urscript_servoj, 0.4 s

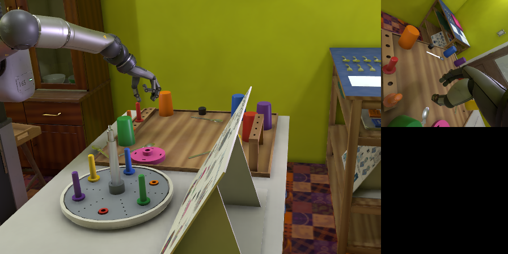R joints 116 24 65 107 -103 -46 59, 491 76 939, 0 -1 -100, 83 55 0, 30, tips 13 18 105, 19 60 106, 5 61 106, -8 34 55. Torso joints 724. Base. Camera 944 -1129 1336, -23 90 -37, 97 23 -4
servoj([2.0304, 0.4110, 1.1271, 1.8623, -1.7990, -0.8071, 1.0218])
rq_move(159)
set_thumb([0.013, 0.018, 0.105])
set_index([0.019, 0.060, 0.106])
set_middle([0.005, 0.061, 0.106])
set_ring([-0.008, 0.034, 0.055])
set_torso([0.724])
set_base([0.000, 0.000, 0.0000])

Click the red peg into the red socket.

servoj([2.0085, 0.1472, 1.1824, 1.8798, -1.9193, -0.9028, 1.3579])
rq_move(158)
set_thumb([0.014, 0.018, 0.105])
set_index([0.019, 0.061, 0.105])
set_base([0.000, 0.000, -0.0001])
